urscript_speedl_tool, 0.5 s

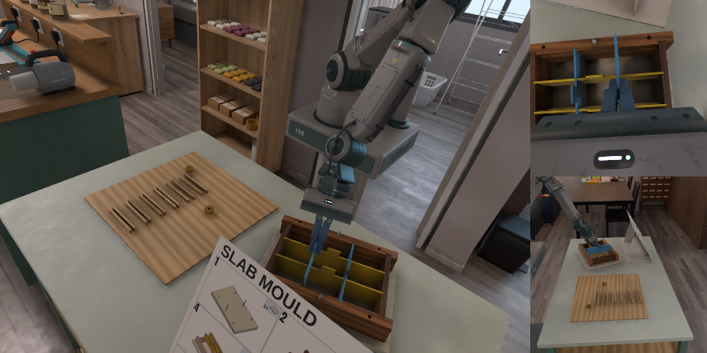R 162 544 496, -21 82 -53, -93 0 36, 3. Base. Camera 1454, 5 59 81, 100 -9 0

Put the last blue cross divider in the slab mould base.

speedl(in_tool([-0.015, 0.002, 0.017, 0.00, 0.07, 0.00]), a=5)
rq_move(254)
set_base([0.000, 0.000, 0.000])
